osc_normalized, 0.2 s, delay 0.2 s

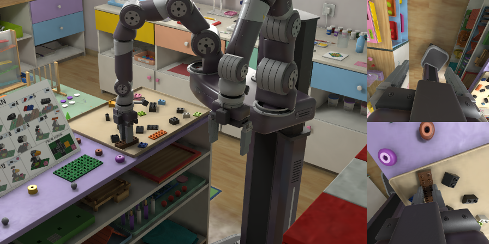R 310 -352 797, -1 1 -100, 21 -98 -1, 24. L 302 280 1075, 0 0 -100, 30 -95 0, 94. Base. Camera 1082 1265 1777, -48 -75 -45, -85 53 1

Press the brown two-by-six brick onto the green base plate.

[-0.001, -0.002, 0.075, 0.000, 0.000, 0.000, 0.72, 0.000, 0.000, 0.000, 0.000, 0.000, 0.000, -1.00, 0.000, 0.000, 0.000]
